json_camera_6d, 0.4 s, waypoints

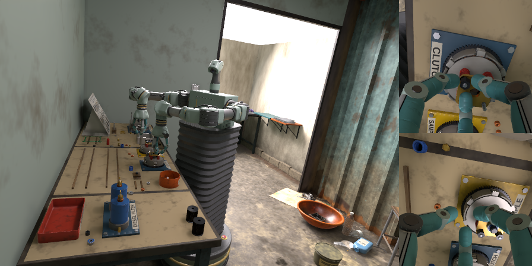R -382 -6 1560, -12 96 24, 99 12 1, 23, tips 0 -20 146, 17 10 147, -17 10 147. L -229 101 1357, -13 96 24, -50 15 -85, 18, tips 0 17 147, 15 -8 147, -15 -8 147. Base. Camera 550, 13 -96 -24
{"right": {"position": [-0.382, -0.006, 1.560], "rotation": [0.019, -0.239, 0.971, 0.993, 0.121, 0.010], "gripper": 0.023, "thumb": [0.000, -0.020, 0.146], "index": [0.017, 0.010, 0.147], "middle": [-0.017, 0.010, 0.147]}, "left": {"position": [-0.229, 0.101, 1.357], "rotation": [0.856, 0.231, -0.462, -0.500, 0.150, -0.853], "gripper": 0.018, "thumb": [0.000, 0.017, 0.147], "index": [0.015, -0.008, 0.147], "middle": [-0.015, -0.008, 0.147]}, "base": [0.000, 0.000, 0.000]}

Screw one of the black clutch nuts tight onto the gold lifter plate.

{"right": {"position": [-0.382, -0.006, 1.559], "rotation": [0.019, -0.239, 0.971, 0.993, 0.122, 0.010], "gripper": 0.024, "thumb": [0.000, -0.020, 0.147], "index": [0.017, 0.010, 0.147], "middle": [-0.017, 0.010, 0.147]}, "left": {"position": [-0.229, 0.101, 1.357], "rotation": [0.868, -0.007, 0.496, 0.479, 0.276, -0.834], "gripper": 0.019, "thumb": [0.000, 0.018, 0.147], "index": [0.015, -0.009, 0.147], "middle": [-0.015, -0.009, 0.147]}, "base": [0.000, 0.000, 0.000]}
